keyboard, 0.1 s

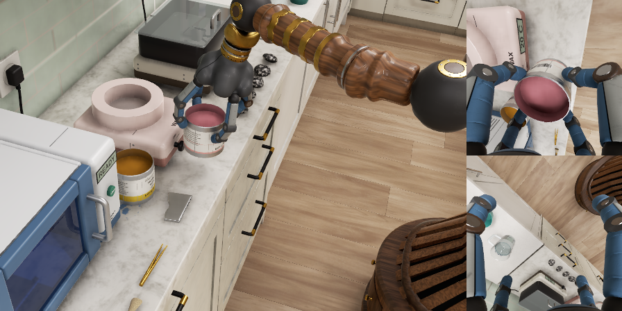R 467 479 1757, 0 100 0, -32 0 -95, 195, tips 0 -110 179, 109 0 179, 0 109 179, -109 0 179. L -14 728 1029, -27 96 5, 87 22 45, 90, tips 0 53 179, 53 0 179, 0 -57 179, -52 0 179. Camera 1711, 4 63 78, 100 -6 0

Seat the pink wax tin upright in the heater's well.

L> a9 r20 w5 x15
